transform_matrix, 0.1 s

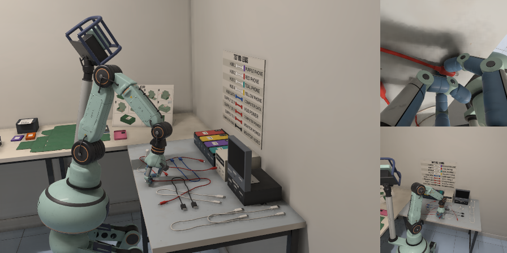R 241 -188 1, -24 4 -97, -96 16 24, 19, tips 0 28 102, 12 3 133, -12 2 133. Base. Camera 87 -1621 710, 22 93 -30, 97 -24 -2
matrix: -0.163 -0.957 -0.241 0.241 -0.987 0.158 0.041 -0.188 -0.001 0.244 -0.970 0.001; gripper: 0.019; thumb: 0.000 0.028 0.102; index: 0.012 0.003 0.133; middle: -0.012 0.002 0.133
base: 0.000 0.000 0.000

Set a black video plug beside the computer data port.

matrix: -0.163 -0.957 -0.240 0.241 -0.987 0.157 0.041 -0.188 -0.001 0.243 -0.970 0.000; gripper: 0.005; index: 0.009 0.004 0.131; middle: -0.009 0.004 0.131
